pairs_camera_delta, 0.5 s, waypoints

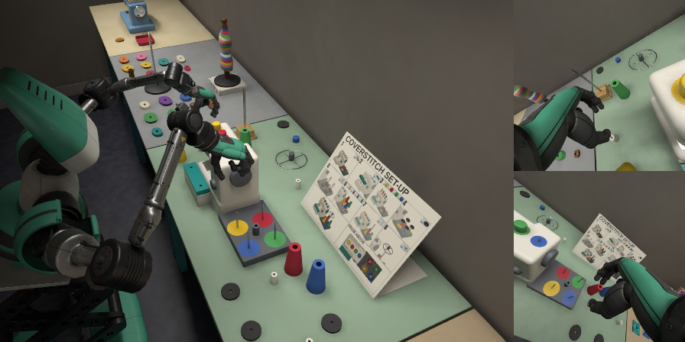R -66 5 1074, 1 77 64, 91 -27 30, 37, tips 15 21 124, 24 73 126, 7 73 125, -10 41 65, -21 39 60. L -187 -205 1544, 0 77 63, -77 40 -49, 42, tips 15 -19 124, 24 -75 126, 7 -76 126, -10 -40 66, -21 -39 59. Base. Camera 1008, 0 -77 -63

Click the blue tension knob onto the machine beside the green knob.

R: position x=+0 y=+0 z=+0 thumb thumb_x=+0 thumb_y=+0 thumb_z=+0 index index_x=+0 index_y=+0 index_z=+0 middle middle_x=+0 middle_y=+0 middle_z=+0 ring ring_x=+0 ring_y=+0 ring_z=+0 little little_x=+0 little_y=+0 little_z=+0 | L: position x=-11 y=+2 z=+43 rotation rx=+0.2 ry=-2.2 rz=-1.3 grip=-1 thumb thumb_x=+0 thumb_y=+0 thumb_z=+0 index index_x=+0 index_y=+0 index_z=+0 middle middle_x=+0 middle_y=+0 middle_z=+0 ring ring_x=+0 ring_y=+0 ring_z=+0 little little_x=+0 little_y=+0 little_z=+0
